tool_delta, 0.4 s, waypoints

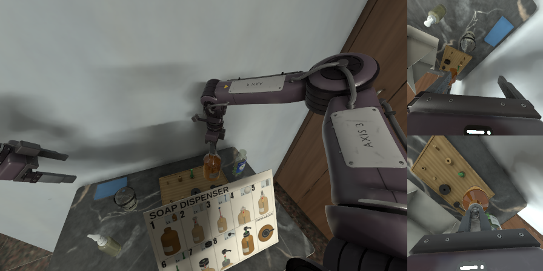R 45 446 462, 0 100 0, 32 0 95, 17. L -421 340 270, 40 82 41, -72 0 69, 110. Base. Camera 651, 0 62 78, 100 0 0

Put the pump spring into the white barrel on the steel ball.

R500500510500500500515 L500500500 B500500500
